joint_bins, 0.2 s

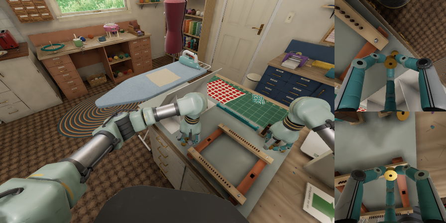R joints 42 54 -32 93 113 -134 -110, 479 -432 1000, 0 -1 -100, -100 -2 0, 22, tips 0 -18 147, 17 10 146, -17 9 147. L joints 64 3 -71 87 109 -131 61, 476 -52 993, 1 0 -100, -47 88 -1, 23, tips 0 20 146, 17 -9 146, -17 -9 146. Torso joints 503. Base. Head 7 44. Camera 108 6 1541, 71 8 -70, 11 -99 0

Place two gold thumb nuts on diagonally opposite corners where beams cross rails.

117 137 131 143 129 134 125 13 128 128 128 128 128 128 128 128 128 135 123 117 135 134 134 167 15 128 128 128 128 128 128 128 128 128 128 128 128 128 128 128
